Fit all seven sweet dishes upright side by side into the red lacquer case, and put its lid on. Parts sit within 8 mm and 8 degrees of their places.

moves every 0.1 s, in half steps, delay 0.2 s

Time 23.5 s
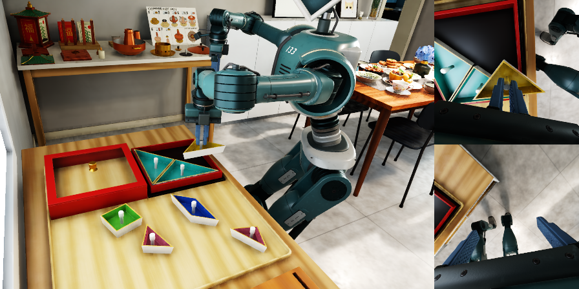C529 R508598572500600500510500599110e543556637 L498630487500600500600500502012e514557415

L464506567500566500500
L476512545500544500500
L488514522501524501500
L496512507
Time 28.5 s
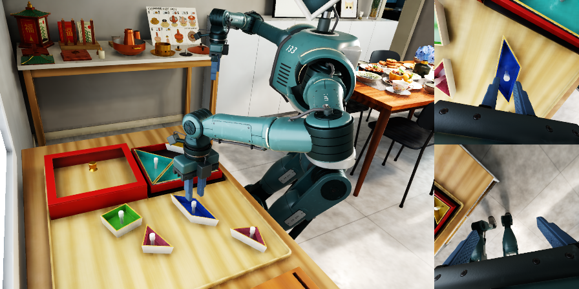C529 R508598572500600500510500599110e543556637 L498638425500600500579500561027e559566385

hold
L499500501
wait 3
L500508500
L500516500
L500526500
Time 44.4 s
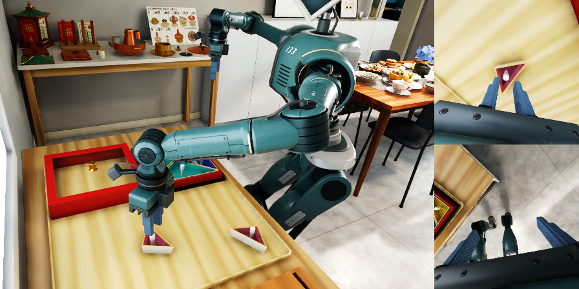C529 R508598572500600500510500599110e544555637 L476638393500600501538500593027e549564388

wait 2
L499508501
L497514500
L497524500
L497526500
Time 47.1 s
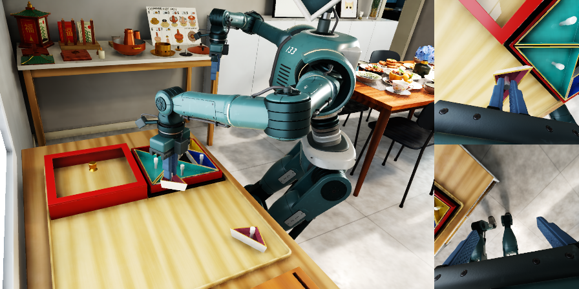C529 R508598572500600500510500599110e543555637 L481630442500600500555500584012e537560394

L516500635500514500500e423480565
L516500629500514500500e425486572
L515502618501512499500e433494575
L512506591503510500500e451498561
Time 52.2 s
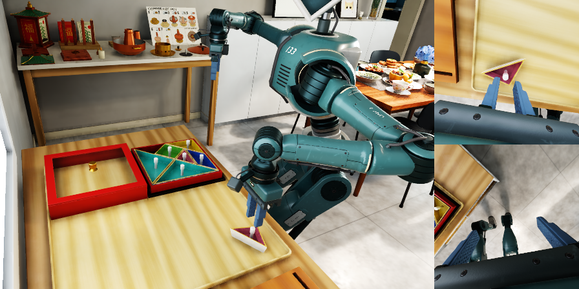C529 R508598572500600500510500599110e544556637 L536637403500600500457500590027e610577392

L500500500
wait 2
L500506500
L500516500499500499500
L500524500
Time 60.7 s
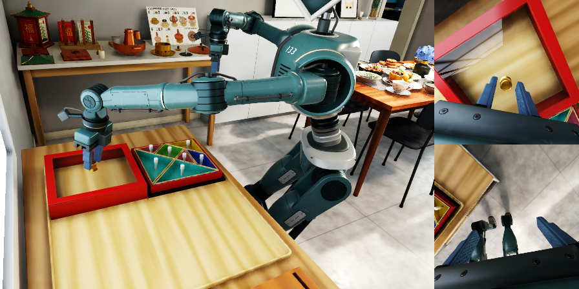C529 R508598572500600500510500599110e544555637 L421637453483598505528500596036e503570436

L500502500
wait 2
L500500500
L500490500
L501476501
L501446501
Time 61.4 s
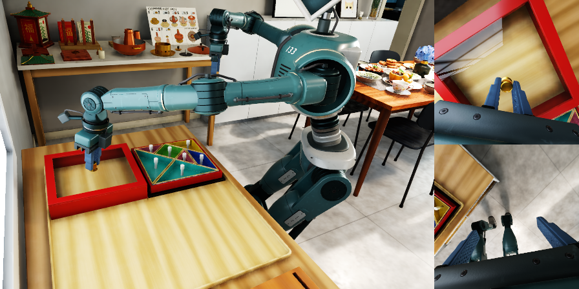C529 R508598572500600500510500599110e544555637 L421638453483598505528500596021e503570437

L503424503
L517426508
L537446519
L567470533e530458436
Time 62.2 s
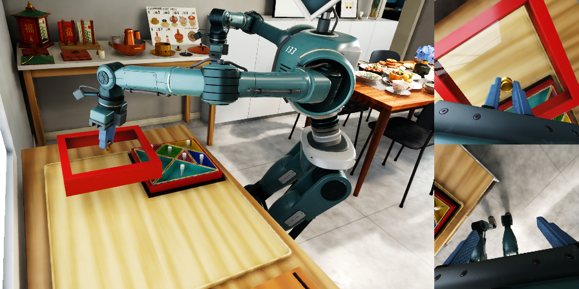C529 R508598572500600500510500599110e544555637 L433622459482598504528501596021e509557423

L624498562
L619498558e519486479
L611500556e509486492
L587504543e504492498
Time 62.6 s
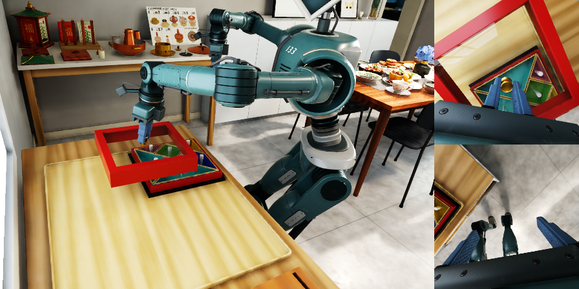C529 R508598572500600500510500599110e544555637 L458622471482598504528501596021e516554413

L560512529e500500500
L529512515e497502503
L512510508e496502504
L503506503
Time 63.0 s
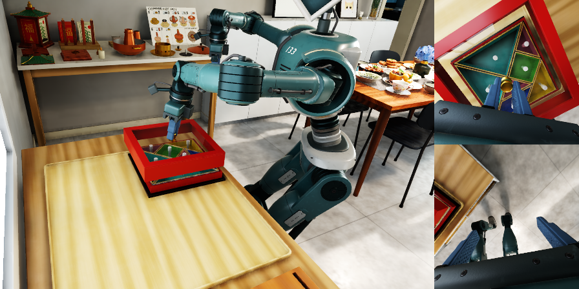C529 R508598572500600500510500599110e544556637 L477623480483598505528501596021e518552411

hold
L500498500
hold
hold
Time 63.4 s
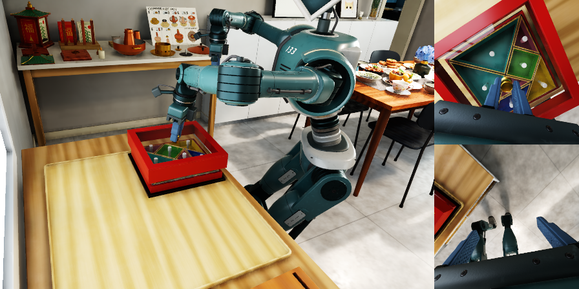C529 R508598572500600500510500599110e544555637 L478625481483598505529500596021e517553412

L499502501
L499506501
L500508500
L500508500
L500510500
L501510501
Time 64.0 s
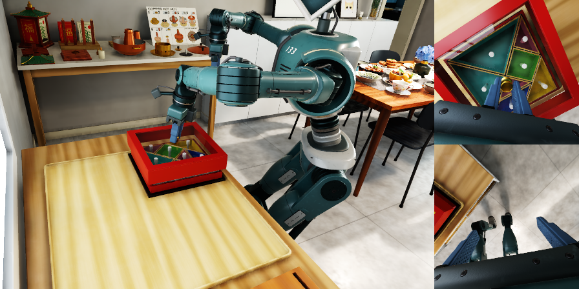C529 R508598572500600500510500599110e544555637 L478627481483598505529500596021e517554412

L501508501
L500508500
L500508500
L500510500
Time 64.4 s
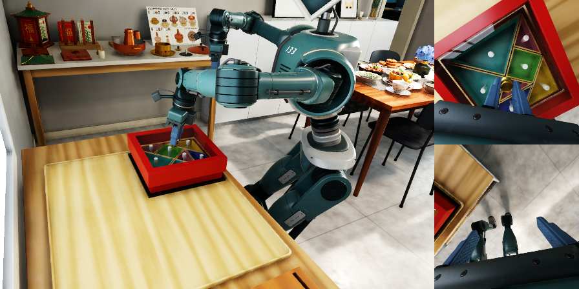C529 R508598572500600500510500599110e544555637 L478629482483598505528500596021e517555413

L500508500
L500508500
L500508500
L501510501
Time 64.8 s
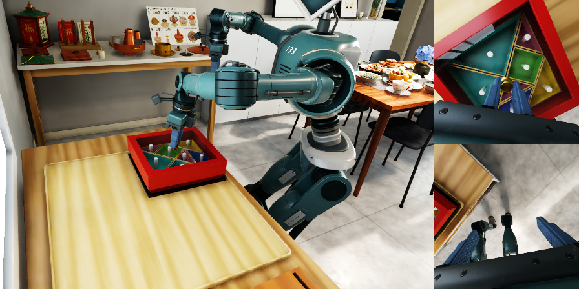C529 R508598572500600500510500599110e544555637 L478632481483598505529500596021e516556413

L500508500
L500508500
L500508500
L501508501
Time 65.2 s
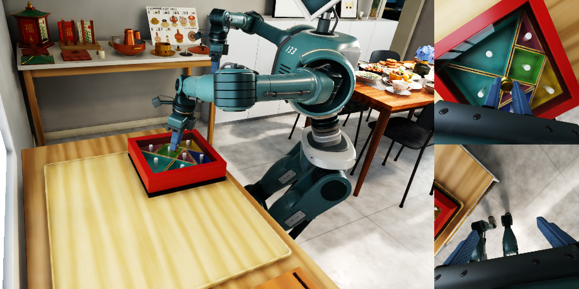C529 R508598572500600500510500599110e544555637 L478634482483598505529500596021e516557413

L500504500
hold
hold
L500500500500500500523
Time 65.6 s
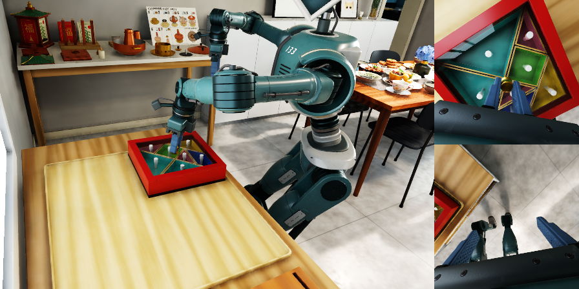C529 R508598572500600500510500599110e544555637 L478636482483598505528500596021e515558413

hold
hold
hold
hold
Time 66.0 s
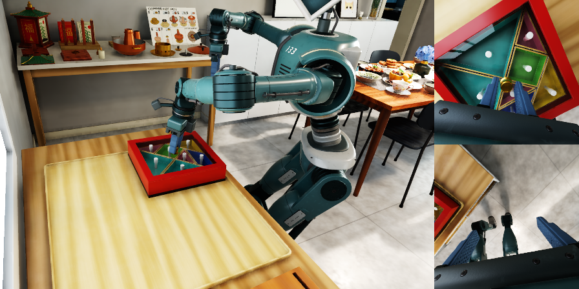C529 R508598572500600500510500599110e544555637 L478636482483598505528500596035e515558413

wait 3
L500496500
L500488500
L500466500
L500436500e510466495
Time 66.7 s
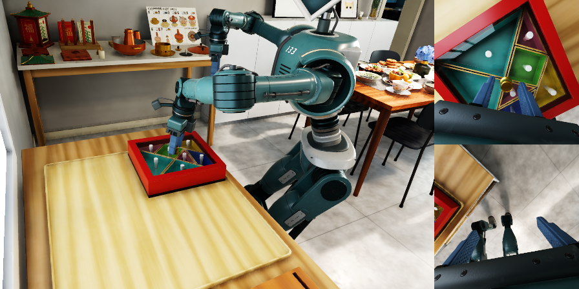C529 R508598572500600500510500599110e544555637 L478635482483598505529500596044e515558413

L503410500
L508396497
L517406496
L524430494
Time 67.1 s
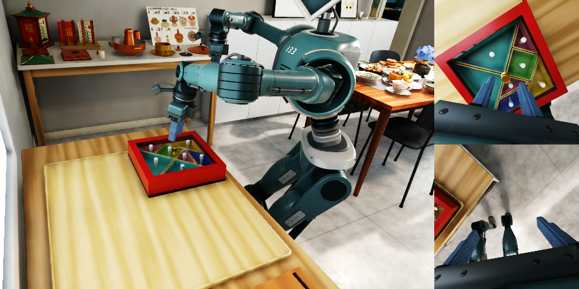C529 R508598572500600500510500599110e544555637 L478621482483598505529500596044e517552412

L532462494
L536482492
L536496492
L531500493
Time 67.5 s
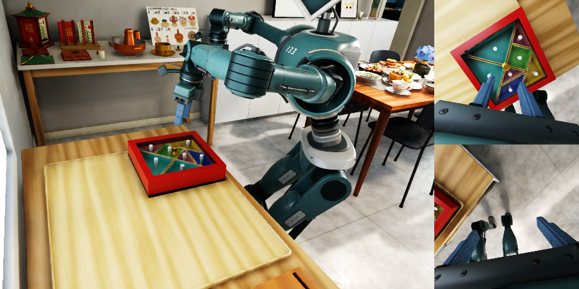C529 R508598572500600500510500599110e544555637 L485608480483598505529500596044e523547408

L524502494
L514502496
hold
L501500501
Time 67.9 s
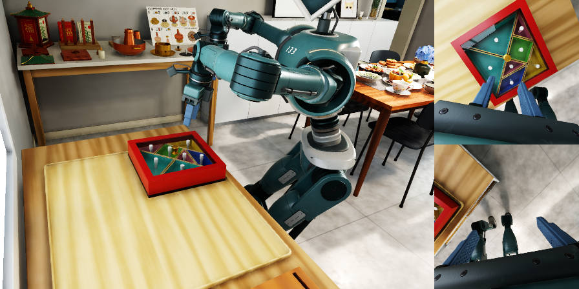C529 R508598572500600500510500599110e544555637 L490608479483598505529500596044e525547406

hold
hold
hold
hold
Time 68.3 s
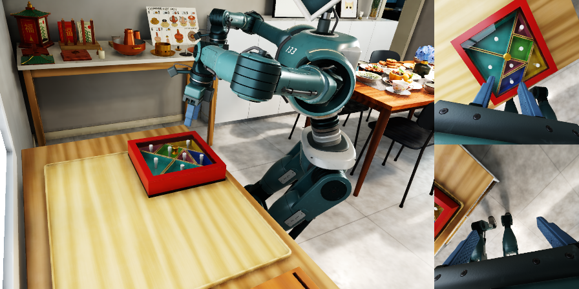C529 R508598572500600500510500599110e544555637 L490608479483598505529500596044e525547406

hold
hold
hold
hold
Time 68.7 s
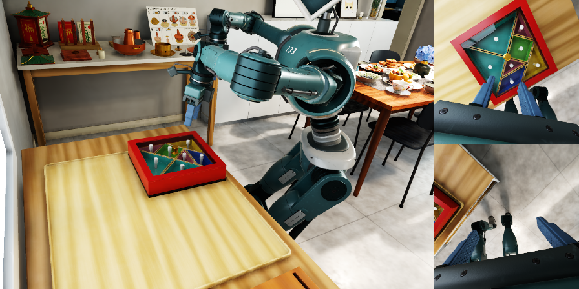C529 R508598572500600500510500599110e544555637 L490608479483598505529500596044e525547406

done
